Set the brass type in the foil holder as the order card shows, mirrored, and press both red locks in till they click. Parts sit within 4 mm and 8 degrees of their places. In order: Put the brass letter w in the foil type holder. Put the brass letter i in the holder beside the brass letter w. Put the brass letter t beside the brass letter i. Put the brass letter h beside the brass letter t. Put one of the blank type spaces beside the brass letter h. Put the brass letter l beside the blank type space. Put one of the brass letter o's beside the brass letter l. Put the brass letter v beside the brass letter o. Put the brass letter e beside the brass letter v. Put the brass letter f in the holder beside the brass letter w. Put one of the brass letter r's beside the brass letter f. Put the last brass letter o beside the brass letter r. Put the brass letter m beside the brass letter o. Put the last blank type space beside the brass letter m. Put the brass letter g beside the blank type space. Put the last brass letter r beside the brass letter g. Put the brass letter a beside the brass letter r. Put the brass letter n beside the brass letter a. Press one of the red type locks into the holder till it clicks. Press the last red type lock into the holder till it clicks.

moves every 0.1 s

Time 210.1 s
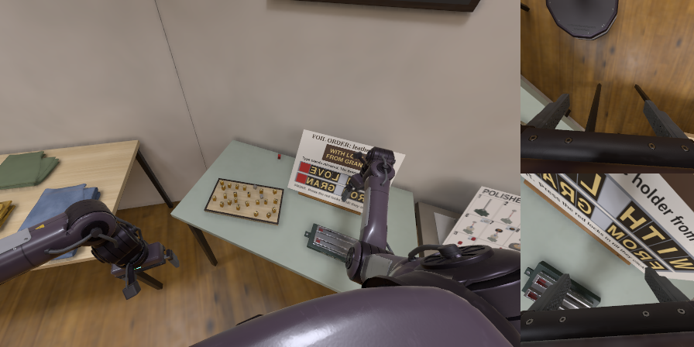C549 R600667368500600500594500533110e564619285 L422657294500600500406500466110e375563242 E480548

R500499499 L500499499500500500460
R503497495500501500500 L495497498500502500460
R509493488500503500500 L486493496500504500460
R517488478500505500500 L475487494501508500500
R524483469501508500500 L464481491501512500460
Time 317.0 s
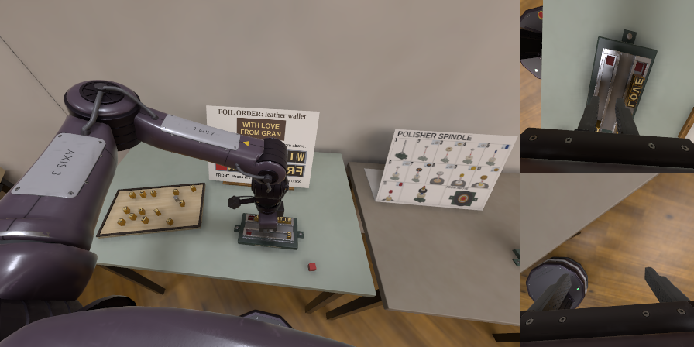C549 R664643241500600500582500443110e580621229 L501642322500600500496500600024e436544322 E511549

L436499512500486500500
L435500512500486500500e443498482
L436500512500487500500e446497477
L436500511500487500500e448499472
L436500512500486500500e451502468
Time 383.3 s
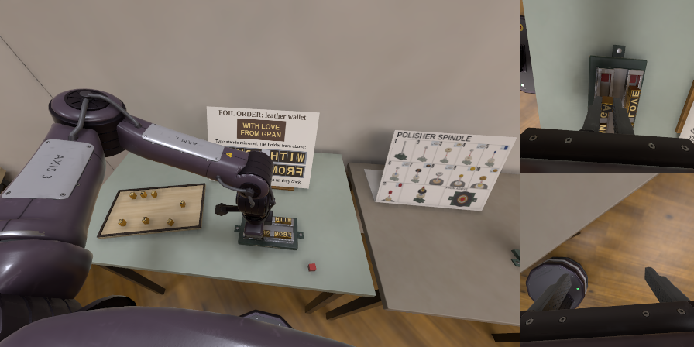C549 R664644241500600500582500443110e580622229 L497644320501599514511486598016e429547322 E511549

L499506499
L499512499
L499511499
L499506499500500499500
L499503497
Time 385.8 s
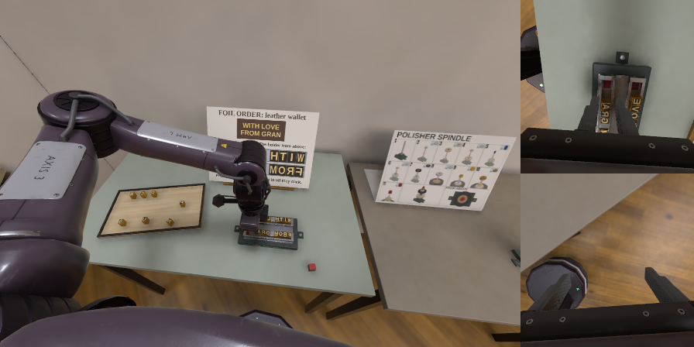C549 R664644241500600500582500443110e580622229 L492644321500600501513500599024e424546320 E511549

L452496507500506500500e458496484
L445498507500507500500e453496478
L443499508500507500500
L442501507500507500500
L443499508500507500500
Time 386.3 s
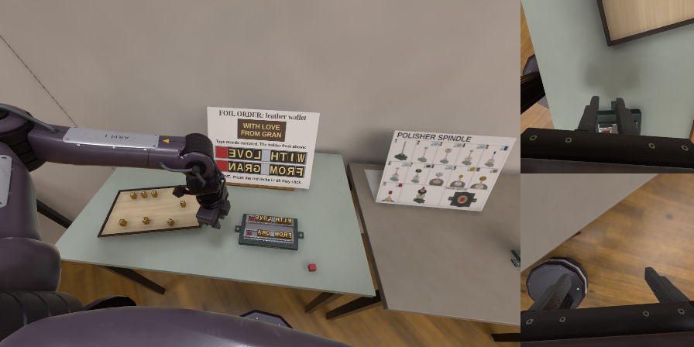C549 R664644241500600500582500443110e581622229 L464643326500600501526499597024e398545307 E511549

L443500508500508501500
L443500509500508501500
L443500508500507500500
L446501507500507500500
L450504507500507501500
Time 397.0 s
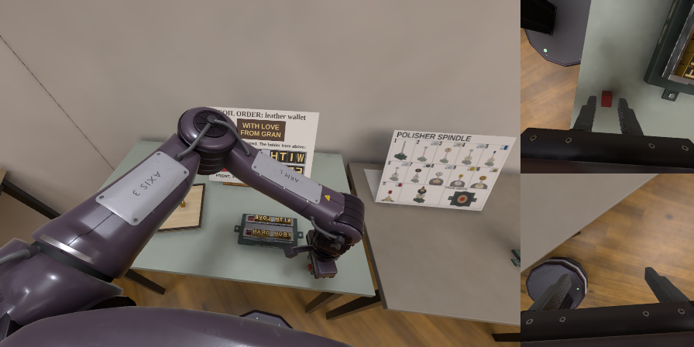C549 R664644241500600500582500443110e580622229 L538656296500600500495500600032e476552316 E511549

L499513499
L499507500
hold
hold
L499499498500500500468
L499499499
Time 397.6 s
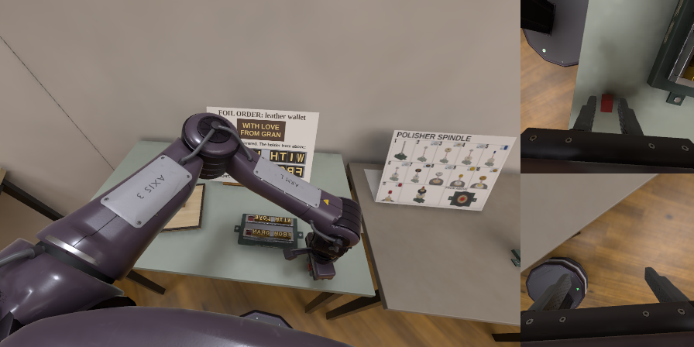C549 R664644241500600500582500443110e580622229 L538659296500600500495500600032e476555316 E511549

hold
hold
hold
hold
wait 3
L499493499
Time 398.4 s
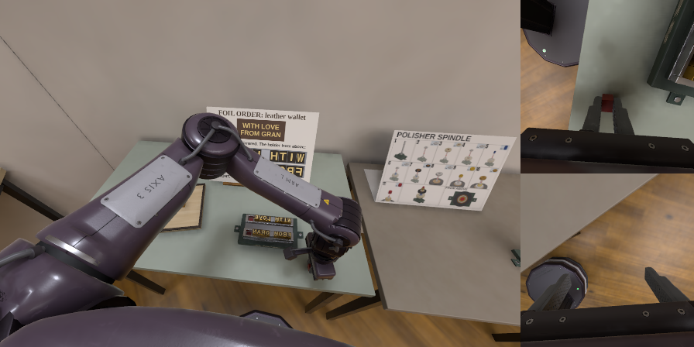C549 R664644241500600500582500443110e580622229 L538659296500600500495500600016e476555316 E511549

L499485499
L499478500
L498474501
L491472505e491482503
L483472511500501500500e482479506
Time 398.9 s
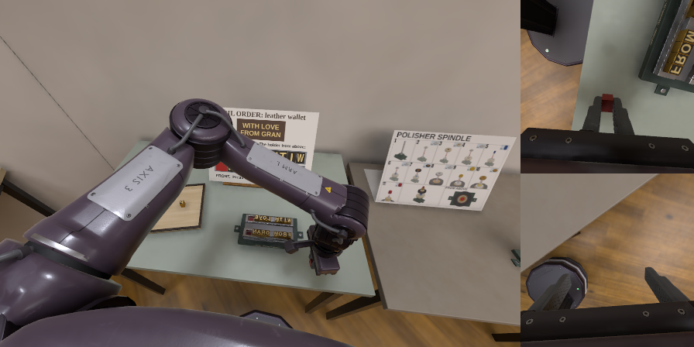C549 R663644241500600500582500443110e580622229 L537647297500600500495500600016e473548317 E511549

L472478520500503500500
L461486528500504500500
L453493534500504500500
L449498538500505500500e453490505
L449500539503505500500e454488501
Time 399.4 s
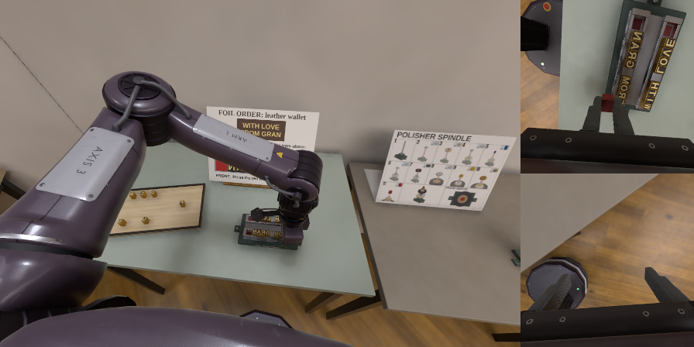C549 R664644241500600500582500443110e580622229 L516641313501600500503500600016e450540322 E511549

L450500538505504500500
L453501535506504500500
L458504532506504500500
L468507525507503500500
L478508517506502500500
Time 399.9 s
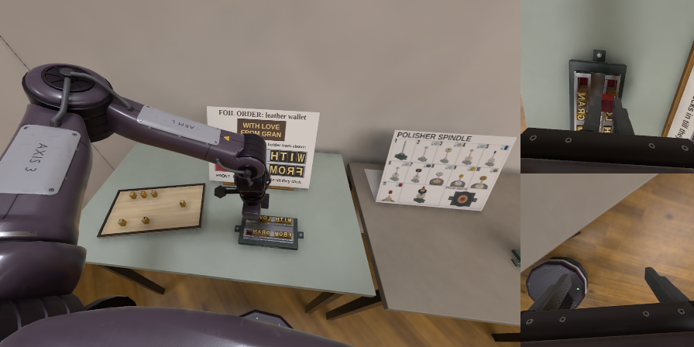C549 R664644241500600500582500443110e581621229 L494642332501599510510489599016e428537320 E511549

L489505508504501500500
hold
hold
hold
hold
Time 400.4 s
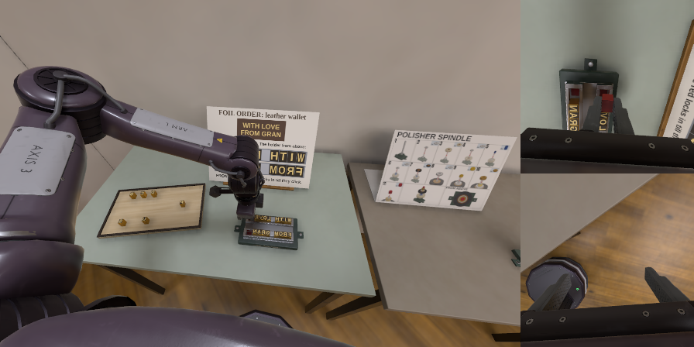C549 R664644241500600500582500443110e580621229 L491644334501599514511486598016e426538320 E511549

L499506499
L500512499e507506503
L500512499e505503502
L500507499
L499503497
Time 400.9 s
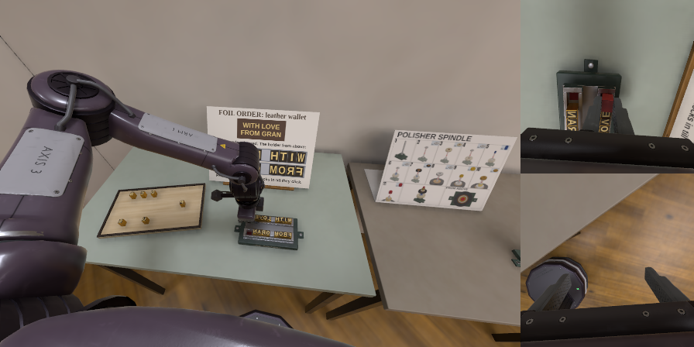C549 R664644241500600500582500443110e580621229 L491648334501599514511486598016e428540320 E511549

L499501496
L498502498496500500500
L498504499492500501500
L498506500491500501500
L499506500492500500500
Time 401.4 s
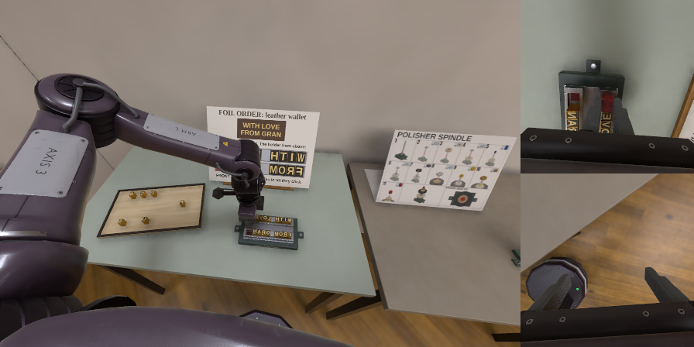C549 R664644241500600500582500443110e580621229 L491650334500600505511495599016e429541321 E511549

L499503500495500500500
hold
hold
hold
L499504500
L498506500
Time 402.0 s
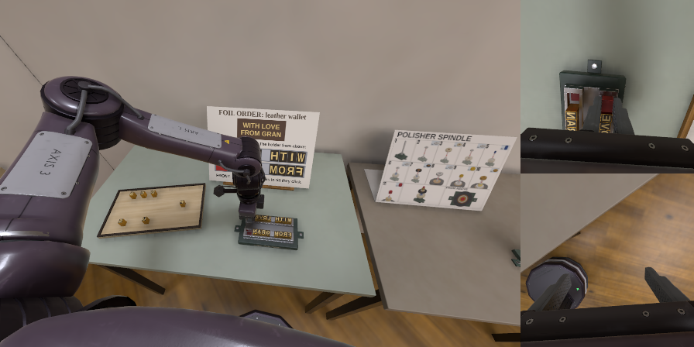C549 R664644241500600500582500443110e580622229 L491651334500600500511500599016e430542321 E511549

L498508500
L498510500
L498510499
L498509499
L498505499
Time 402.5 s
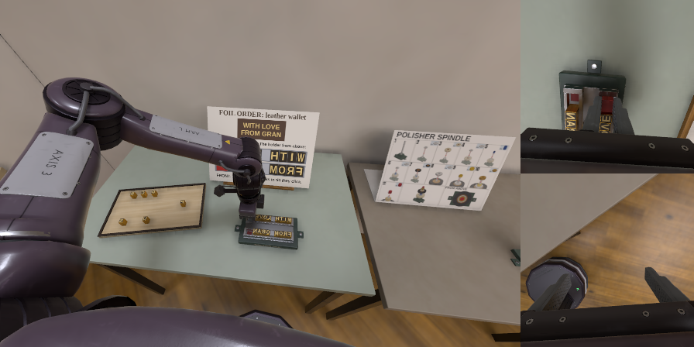C549 R664644242500600501582500443110e581622230 L491651335500600500511500599016e430543322 E511549

L498501499
L498499499
L498497499
hold
hold
hold
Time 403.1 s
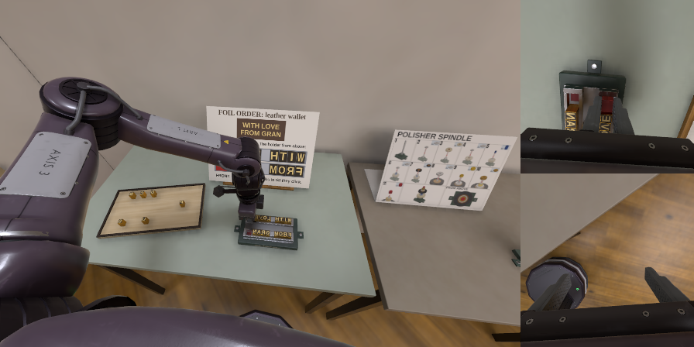C549 R664644241500600500582500443110e580621228 L491651334500600500511500599016e429542321 E511549

L499496500500500500510
L499496500500500500508
hold
hold
L498499498
L499492499
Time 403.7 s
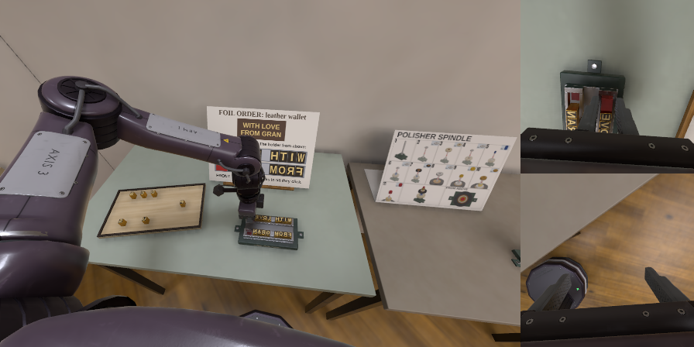C549 R664644241500600500582500443110e580621229 L491650334500600500511500599024e429542321 E511549

L498482499500499500508
L490475499500493500500
L480474498500485500500e479486492
L466480497500475500500e468491488
L454487496500466500500e458499483
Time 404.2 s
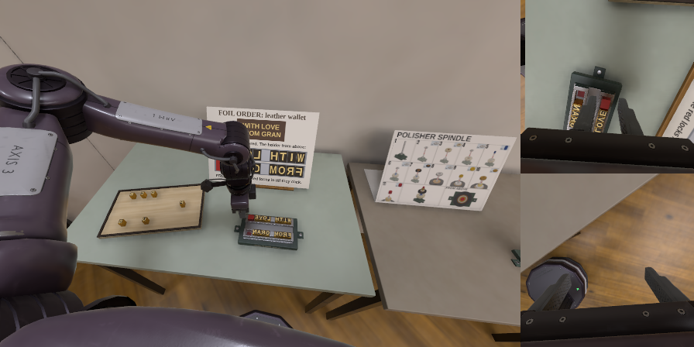C549 R664644241500600500582500443110e580622229 L483639334500600500488500599032e418537317 E511549

L445494496499459500500e451504477
L440498497500455500500e449508471
L439500496500454500500e451510466
L439500495500454500500e457510463
L439499496500454500500
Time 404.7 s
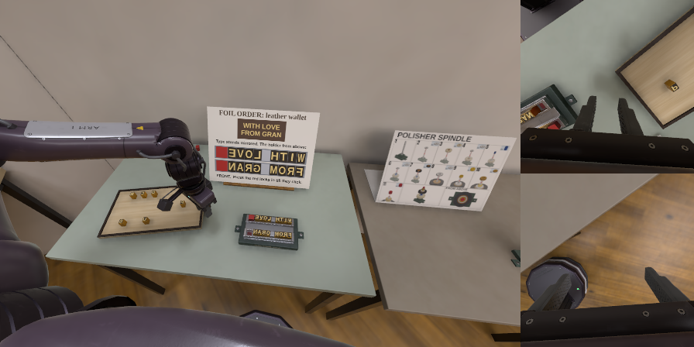C549 R664644241500600500582500443110e581621229 L451638332500600501418500557032e391541299 E511549

L440499496500455500500
L444499496500458501500
L451498497499463501500
L463497497499471500500
L476497498500481500500
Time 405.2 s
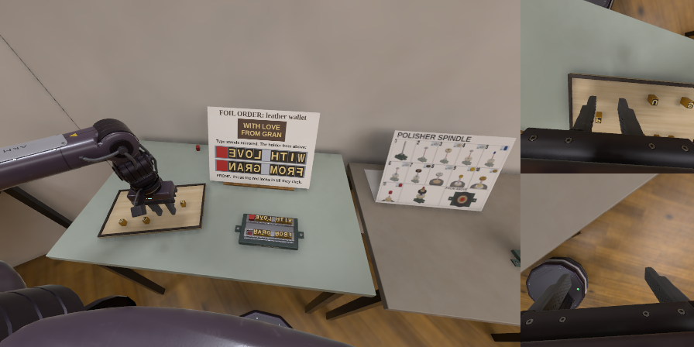C549 R664644241500600500582500443110e581622229 L424637331501600500401500486032e376548279 E511549

L488498498500491501500
L496499499500497501500
hold
hold
hold
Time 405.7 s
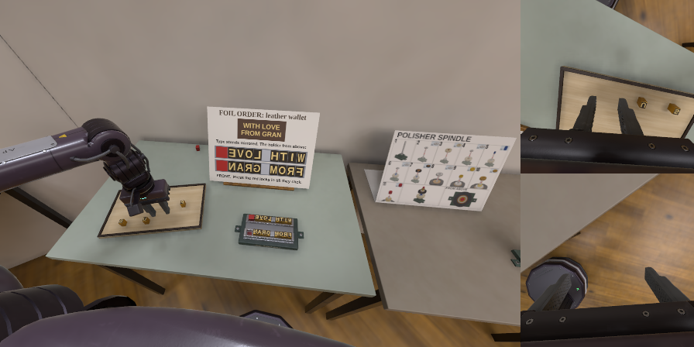C549 R664644241500600500582500443110e581621229 L420636331500600500402500478032e375549277 E511549

hold
L500499498
hold
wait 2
B500503497
B499512489
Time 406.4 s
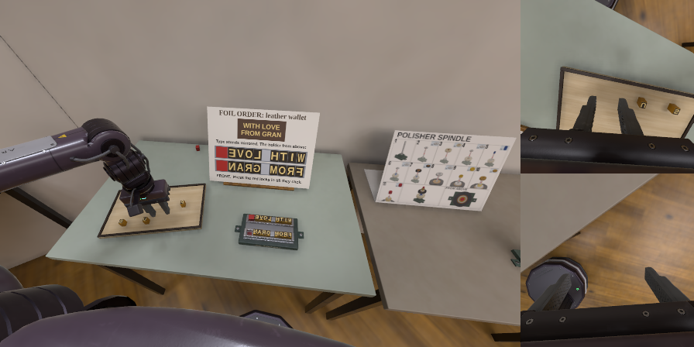C549 R664644241500600500582500443110e581621229 L420636331500600500402500478032e375549277 E511549

L499500499 B499524477
B499535465
B499545456
B500553449
B500557445
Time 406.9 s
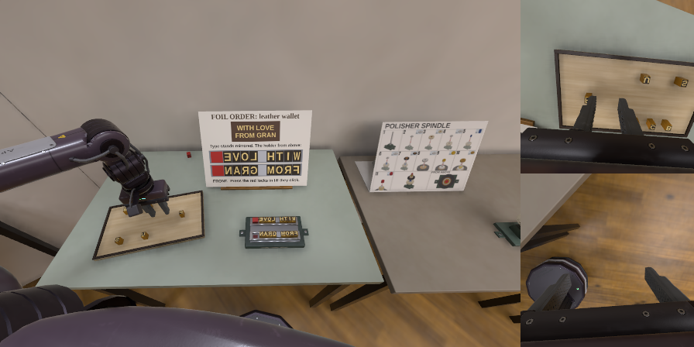C549 R664644242500600500582500443110e580622229 L420636331500600500402500478032e375549277 E511549

B500558443
B500557444
B500553448
B499546454
B499536464
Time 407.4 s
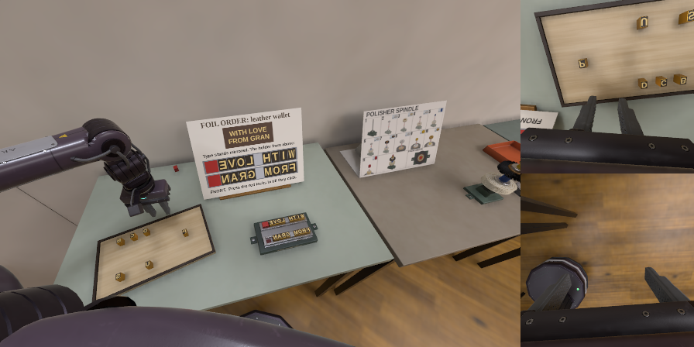C549 R665644241500600500582500443110e582622229 L421637331500600500402500478032e377549277 E511549

B499526474
B500514486
hold
hold
hold
